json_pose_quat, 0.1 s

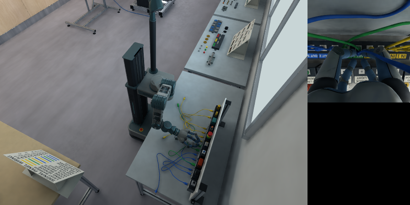R 546 -376 86, 96 1 -26, 18 72 67, 25, tips 0 -23 157, 23 0 158, 0 22 158, -22 0 158. Base. Camera 497 -1027 1385, -25 54 -81, 91 41 -1
{"arm": {"position": [0.546, -0.376, 0.086], "rotation": [0.561, 0.296, 0.738, 0.231], "gripper": 0.025, "thumb": [0.000, -0.023, 0.157], "index": [0.023, 0.000, 0.158], "middle": [0.000, 0.022, 0.158], "ring": [-0.022, 0.000, 0.158]}, "base": [0.000, 0.000, 0.000]}

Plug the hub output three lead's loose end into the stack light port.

{"arm": {"thumb": [0.000, -0.022, 0.157], "index": [0.022, 0.000, 0.157], "middle": [0.000, 0.022, 0.157], "ring": [-0.021, 0.000, 0.157]}}
